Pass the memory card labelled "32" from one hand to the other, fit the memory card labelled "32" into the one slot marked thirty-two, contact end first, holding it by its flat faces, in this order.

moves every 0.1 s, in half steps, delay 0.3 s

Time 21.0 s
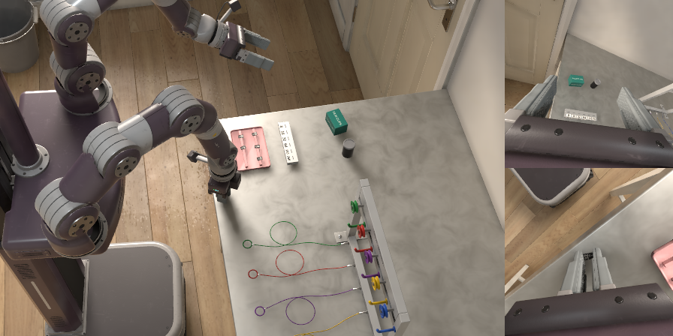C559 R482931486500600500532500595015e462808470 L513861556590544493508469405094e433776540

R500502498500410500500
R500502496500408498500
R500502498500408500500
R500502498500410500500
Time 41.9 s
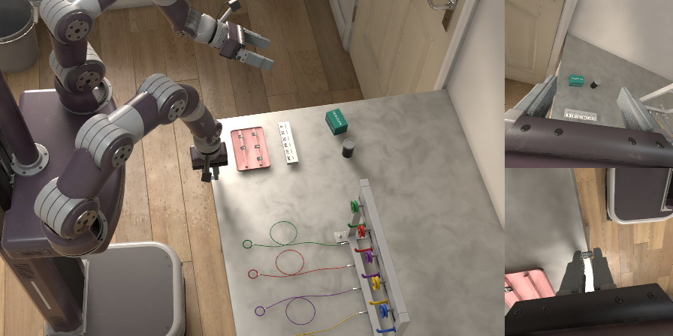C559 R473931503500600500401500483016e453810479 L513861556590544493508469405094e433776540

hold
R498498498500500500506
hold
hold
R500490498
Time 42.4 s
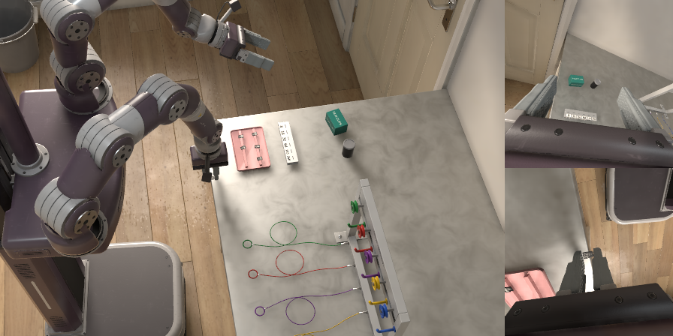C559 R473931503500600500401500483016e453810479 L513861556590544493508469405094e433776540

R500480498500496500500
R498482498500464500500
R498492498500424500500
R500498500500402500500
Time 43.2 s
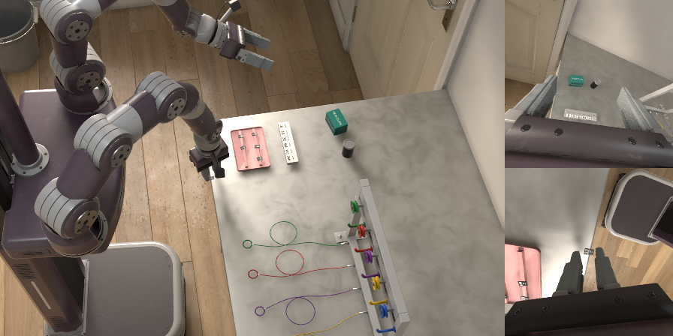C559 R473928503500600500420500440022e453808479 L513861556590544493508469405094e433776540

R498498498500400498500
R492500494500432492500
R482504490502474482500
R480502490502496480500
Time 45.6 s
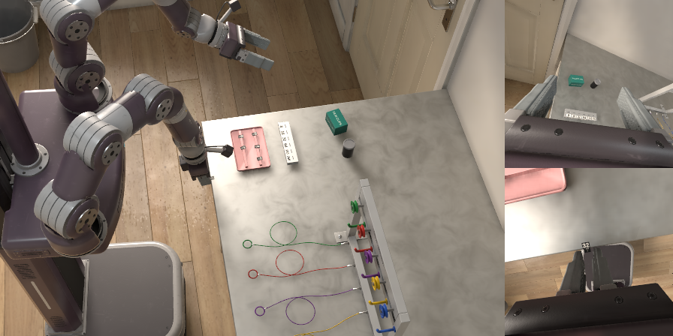C559 R469931501514599502517500401016e446809478 L513861555590544493508469405094e433776541

R498496498498500512500
R496500498e516500508 Le498500500
R496502498500500504500
R498502498
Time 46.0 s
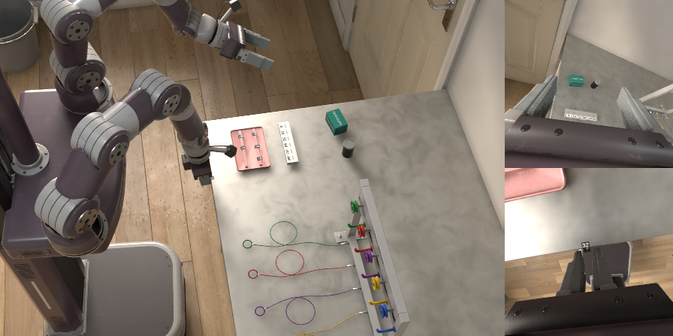C559 R469931501507600501518500402016e450808480 L514861556590544493508469405094e433776540

R500502500
hold
hold
hold
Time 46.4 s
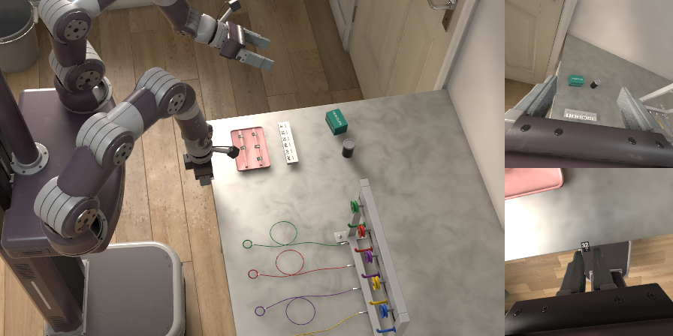C559 R469931500503600500517500401016e452808481 L513861555590544493508469405094e433776540

R500498498
R500498498500500498497
hold
R498498498500500500497
hold
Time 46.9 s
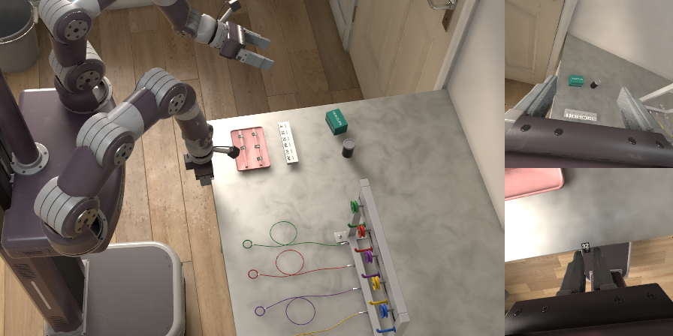C559 R469932501503600500517500401014e452808482 L513861556590544493508469405094e433776540

R500500498500500500497
hold
hold
R498494498 L496504494494492510500
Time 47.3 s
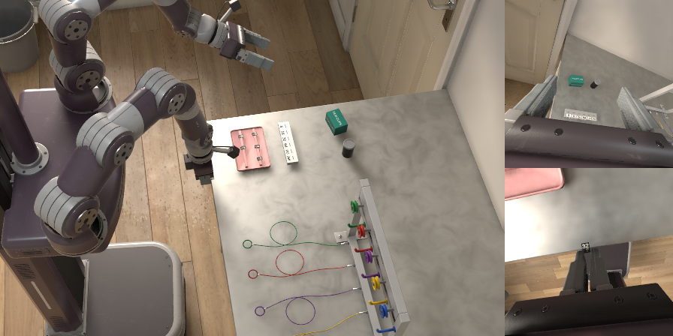C559 R469931501503600500517499402009e452808482 L513861556590544493508469405094e433776540

R498488498 L492512492486484522500
R498484498 L490514490484480526500
R496482498 L488512490484480526500
R496480498 L488510490484480526500
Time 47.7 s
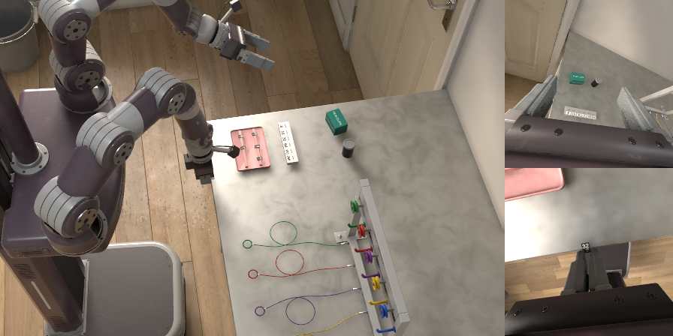C559 R469931501503600500517499402009e452808481 L513862555587548495514466407094e433775540

R498478500 L488512490482480528500
R500476502502500498500 L490514490482480528500
R500476500502498496500 L490514488484480526500
R500476502500496494500 L490512488484480526500
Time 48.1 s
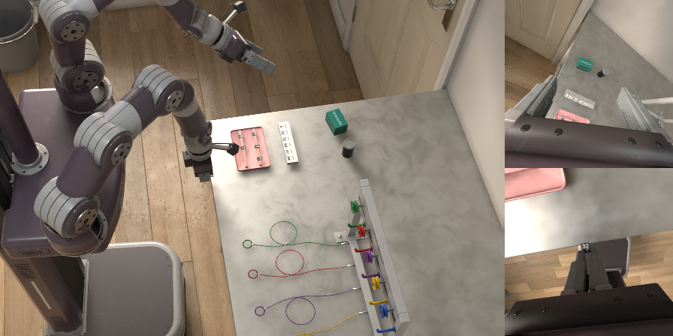C559 R469927500503600500517499402009e451805481 L511865553576565500535459416094e432771536

R502476506500494492500 L488512488484482526500
R504480510502496490500 L488512488484482526500
R504484508502496490500 L488512486484480526500
R506488508500494492500 L490510488484480524500
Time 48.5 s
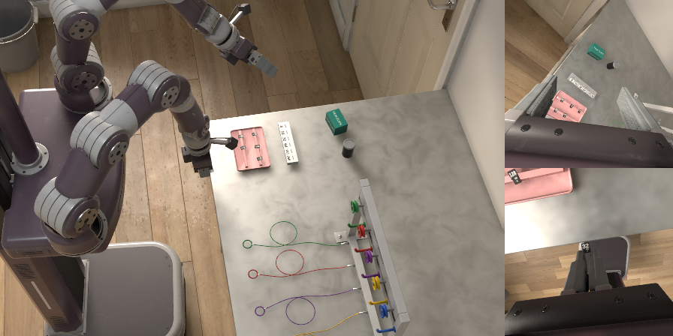C559 R469922501507600501519500402009e450800480 L509869551561579501555458428094e436767534

R506488508500494492500 L492508490484482522460
R504486508502496490500 L492508488484484522460
R502486508502496490500 L490508488484482524460
R502486508502494490500 L488508488484480526460
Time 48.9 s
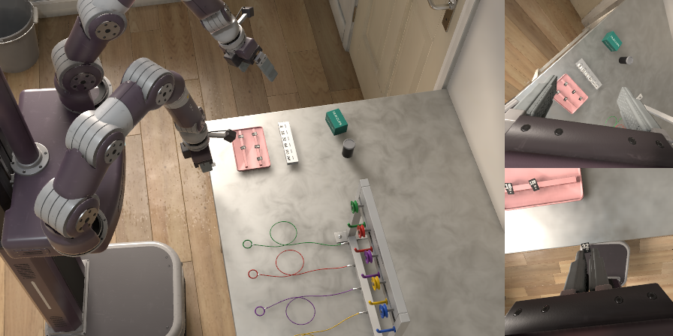C559 R471919504513599502523499403009e447798480 L507872549545589498572462442092e442764535

R504486508502494490500 L486510488484478528500
R506486508502494490500 L488508486484480526500
R506486508500494490500 L488508486484480526500
R504484508500494490500 L488508486484480526500
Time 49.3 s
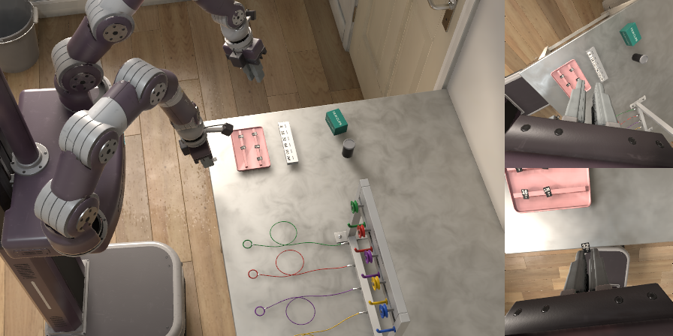C559 R472916506520598504527498404009e443797479 L505874547528596492586471457014e446766535

R504486508502496490500 L488508484482480526500
R504486508502496490500 L488508484482480526500
R504486508502494490500 L488508484484480526500
R504484508502494490500 L488508484484480526500
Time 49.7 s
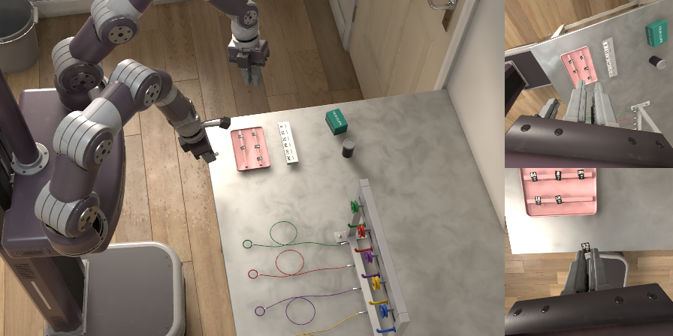C559 R473913508527596506531497405009e440796477 L502877544510598483595486474014e450770536

R504484508502494490500 L490506484482482526500
R504486510502494490500 L490506484482482526500
R504486510502494490500 L490506484482480526500
R504486508500494490500 L490506484482480526500
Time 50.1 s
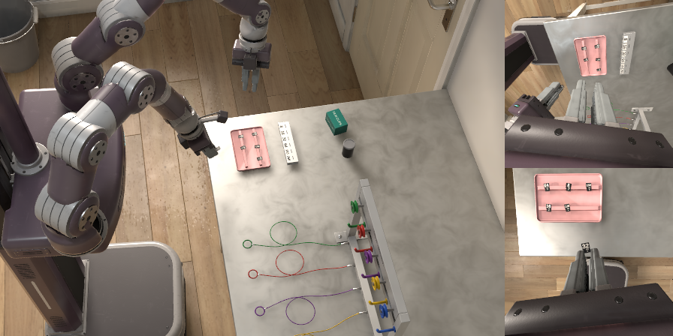C559 R475911510534594508535496406009e437796476 L500879541494596471599503489014e455776539

R504484508500494490500 L490506484484480526500
R504484508502496490500 L490506484484480526500
R504484508502496490500 L490504484482480526500
R504486508502494490500 L490504482482480526500
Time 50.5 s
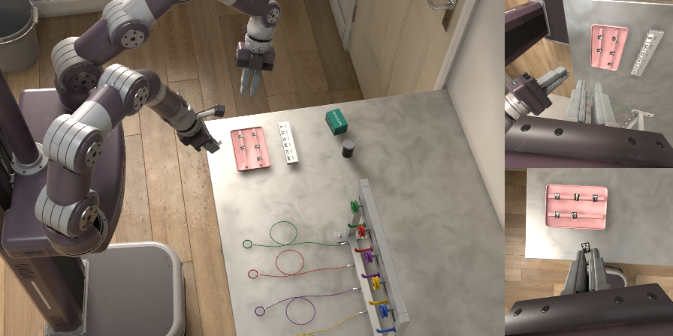C559 R476908513540591510539493408009e434796474 L498880538481588457597523502014e460783542

R504486510502494490500 L490506484482480524500
R504484508502494490500 L490504484482480524500
R502484508502494490500 L492504484484480526500
R502486508502494490500 L492504484484482526500
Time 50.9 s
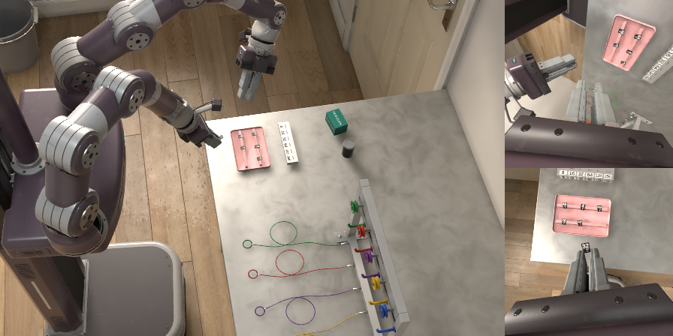C559 R477905515546588513542492409009e432796473 L497882535472577443590543513014e464792546

R504484508502496488500 L494504484482482526500
R504484508502496490500 L494502484482480526500
R504486510502494490500 L494502484482480526500
R504486508500494490500 L486510480486482522500
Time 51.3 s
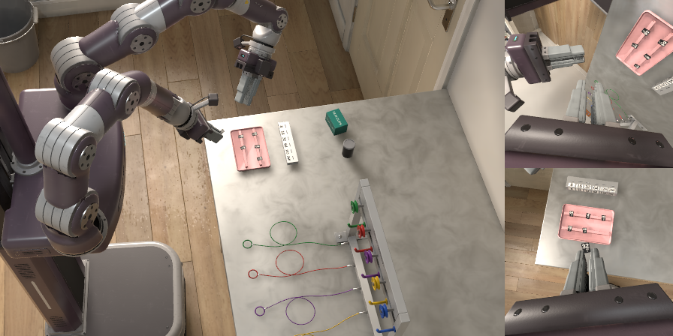C559 R478902517552584516545489411009e430797472 L495883532467563430577561518014e467801550

R502486506500496492500 L474522472488486518500
R502486506502496492500 L468526470492490512500
R502490506502496492500 L468524474
R500492502 L476516484
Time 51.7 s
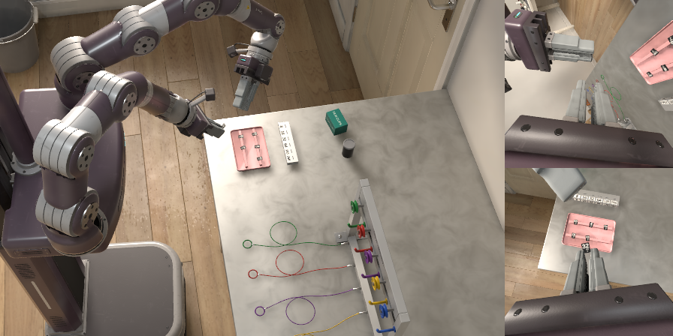C559 R480899519557580519548486413009e428797471 L493885529467548418562576520014e468809553

L488506492
hold
hold
hold
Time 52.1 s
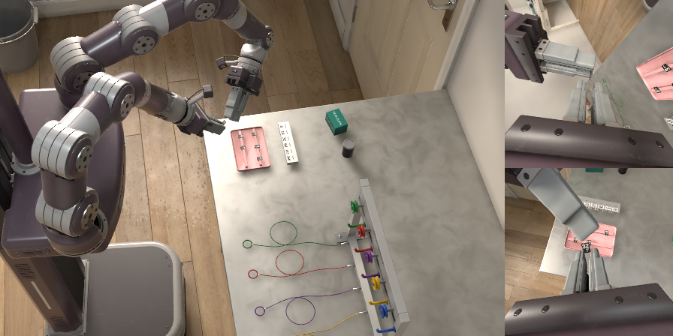C559 R480898521560577521549485414009e427798470 L488890524468544416558579520014e469810553

hold
hold
L498496496
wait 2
L496498498
L494500498498500500500
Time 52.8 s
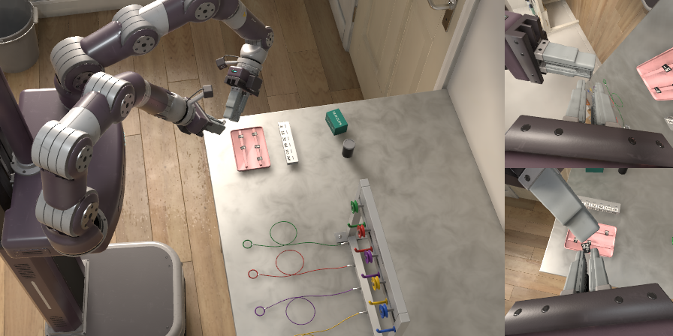C559 R480898521560577521549485414009e427798470 L488890524468545416558579520014e469810553

L490502498
L490504496
L490504494
L492504492
L492502494
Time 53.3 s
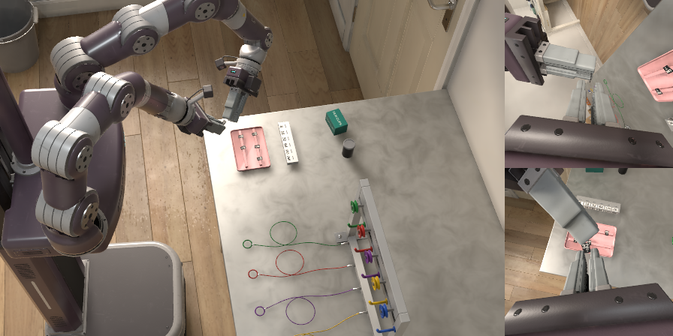C559 R480898521560577521549485414009e427798470 L487890524468544416558579519014e468810553

L494502496
L496500496
L496500496
hold
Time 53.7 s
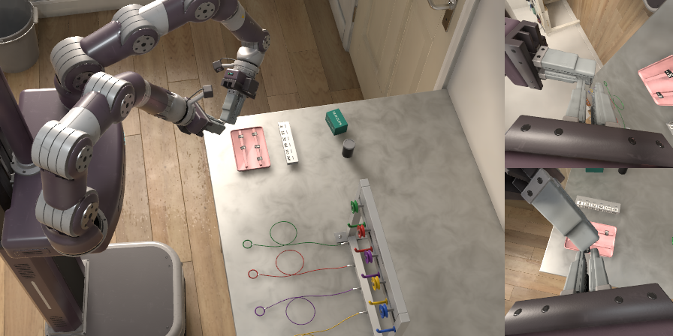C559 R480898521560577521549485414009e427798470 L485891523468544416558579519014e468810553

L498498498
L498498498500500500486
hold
hold
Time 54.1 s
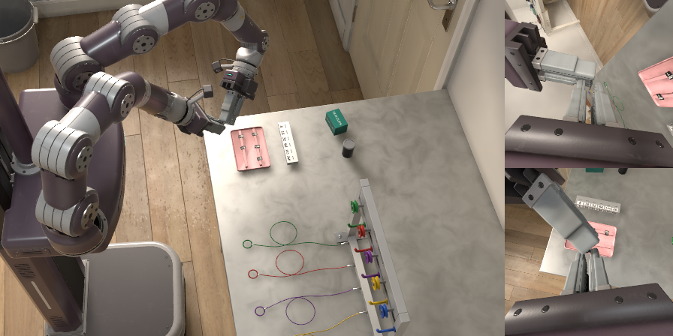C559 R480898521560577521549485414009e427798470 L485892523468544416558579519014e469810553

hold
hold
hold
R500498500500500500515
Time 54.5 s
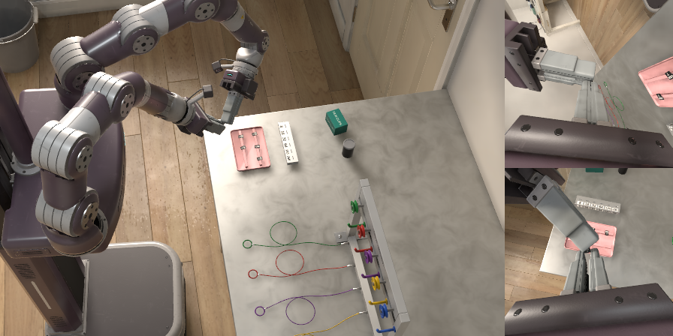C559 R480898521560577521549485414009e427798470 L485892523468544416558579519000e469810553

hold
hold
hold
R492496494 L506492502
R482494488 L516484510
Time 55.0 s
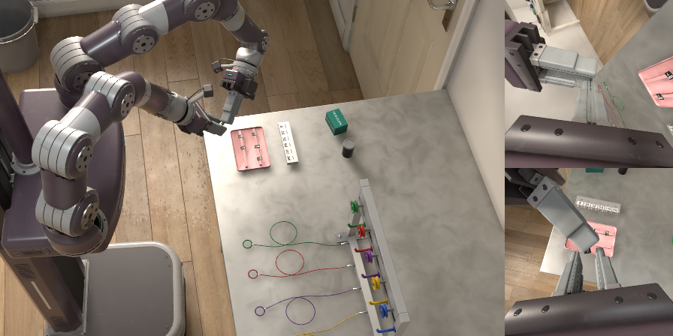C559 R480897521560577521549485414024e427798471 L485892523468544416558579519000e468810553

R474492476 L530488514504502492500
R474488458 L544504514512506480500
R483488440 L550520509516508472500
R493490424500500500500 L552528505516508470500
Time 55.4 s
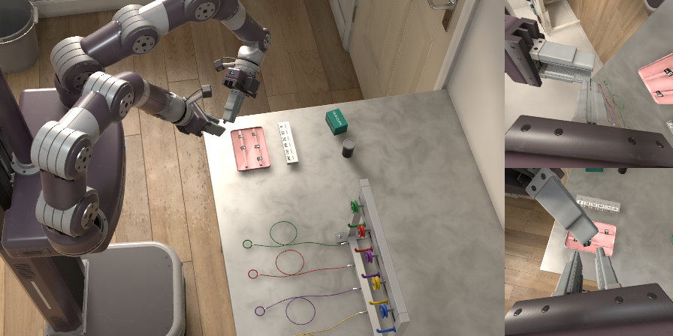C559 R479897520560577521549485414024e426797470 L486890524468544416558579519000e469810553

R501490414 L552530505518508468500
R503492414 L552528507518508466500
R501492420 L552528507518510466500
R501492430 L554530509518510466500
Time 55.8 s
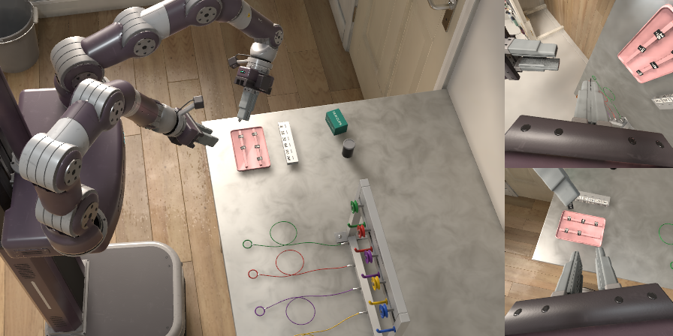C559 R475895508560577521549485414024e423793461 L497894527472557422572566522000e470812551

R501494442e512472492 L554530509520508468500e502504492
R501496454 L554528507520508468500
R500498470e510484500 L554528509518508466500e502502490
Re506492502 L554528507518508466500
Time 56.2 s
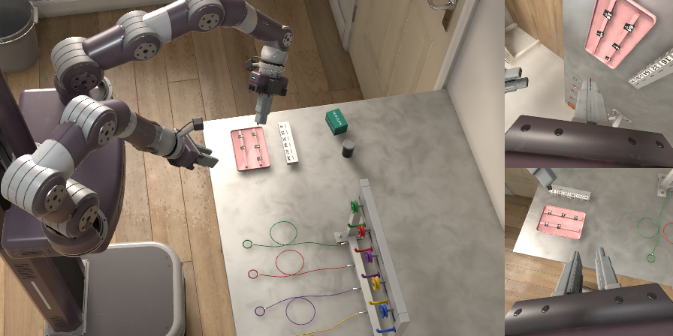C559 R475893492560577522549486414024e421790448 L509900529482571432587543523000e472813548

L554528507518508468500
R498498498500500498500 L552532507518508470500
L538538506514506476500
L518540502508502486500
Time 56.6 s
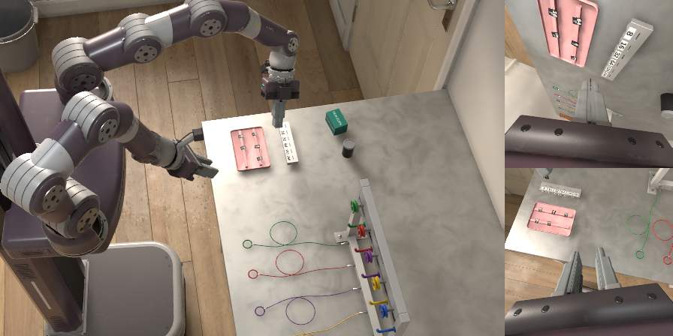C559 R476893485560577521549485414024e423785448 L521907531497582443596518521000e473815545

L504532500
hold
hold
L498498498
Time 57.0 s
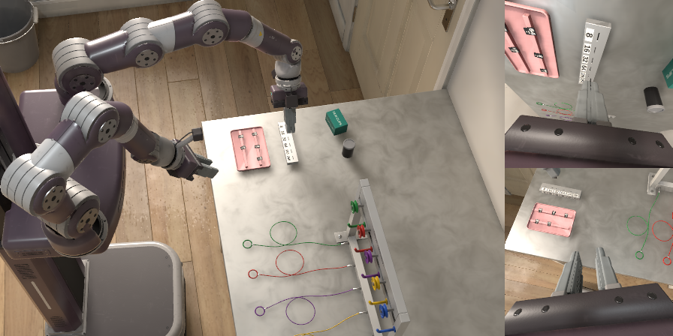C559 R476893485560577521549485414024e423786448 L529915532508586450599501517000e475821543

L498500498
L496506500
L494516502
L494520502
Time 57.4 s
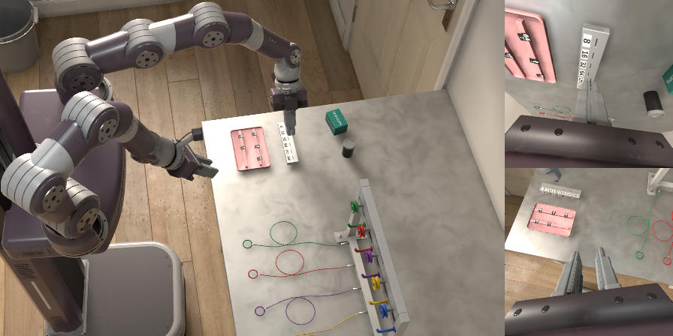C559 R476893485560577521549485414024e423786448 L529917532508587451599500517000e475822543

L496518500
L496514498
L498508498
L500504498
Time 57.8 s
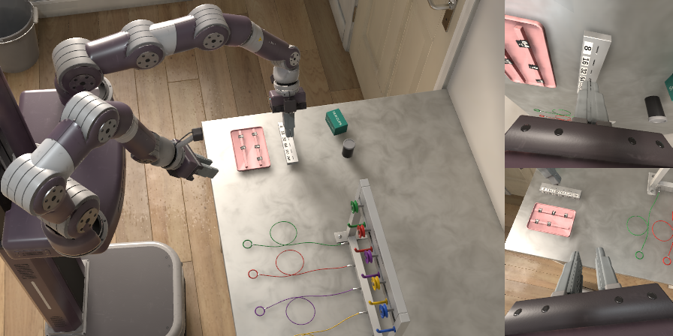C559 R476893485560577521549485414024e423786448 L528920533508587451598500517000e475825544

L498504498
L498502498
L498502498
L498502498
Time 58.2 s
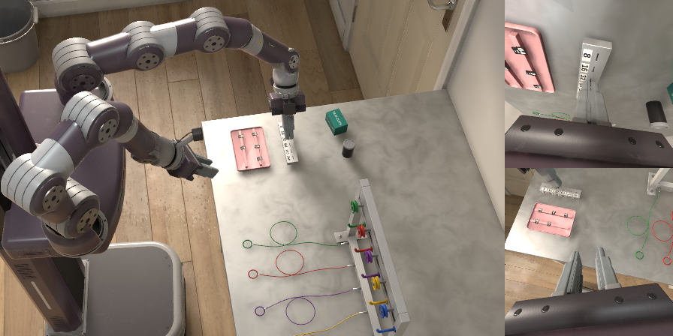C559 R476893485560577521549485414024e423786448 L528923533508587451599500517000e475827544

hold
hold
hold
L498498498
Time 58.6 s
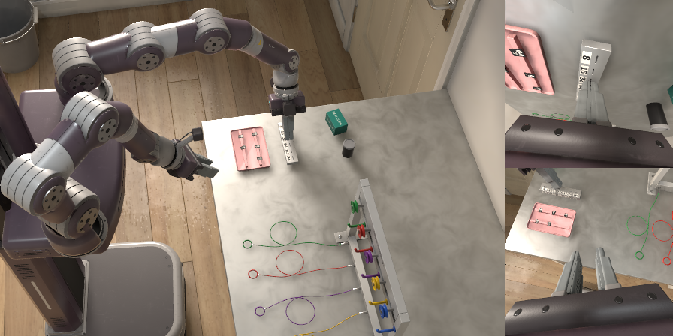C559 R476893485560577521549485414024e423786448 L528924533509587451598500517000e475828544

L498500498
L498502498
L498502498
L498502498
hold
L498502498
